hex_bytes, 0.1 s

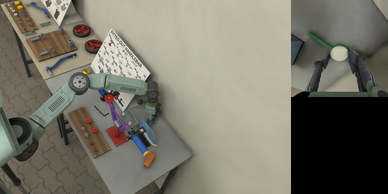R 213 1241 830, 16 98 -6, 32 0 95, 54. Base. Camera 1263, 11 78 62, 99 -14 0

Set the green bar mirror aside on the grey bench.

7F17FB79C7F87F98109FA800800800
